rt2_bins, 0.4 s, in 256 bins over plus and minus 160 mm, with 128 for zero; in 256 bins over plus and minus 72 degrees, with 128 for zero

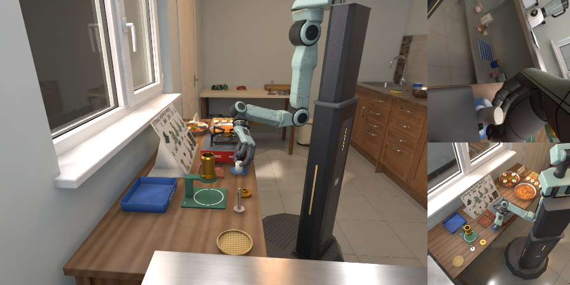R 144 385 55, 9 41 -91, -98 22 0, 35, tips 19 29 148, 31 83 150, 8 83 150, -13 48 80. Base. Camera -546 1249 561, 66 -66 -35, -71 -71 -1

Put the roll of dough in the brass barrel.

0 128 128 125 128 128 128 200 129 129 128 127 127 128 128 127 128 128 128 126 128 128 128
